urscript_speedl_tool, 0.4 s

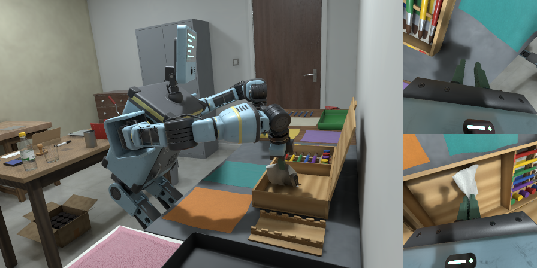R 259 385 937, 17 93 33, 43 -37 82, 3. L 262 362 1321, 1 100 0, -98 1 21, 22. Base. Camera 495, -2 25 97, 100 9 0

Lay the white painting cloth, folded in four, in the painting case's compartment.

speedl(in_tool([0.000, -0.098, 0.018, -0.15, 0.00, 0.00]), a=5) # right
rq_move(246) # right
speedl(in_tool([0.000, 0.000, 0.000, 0.00, 0.00, 0.00]), a=5) # left
rq_move(204) # left
set_base([0.000, 0.000, 0.000])
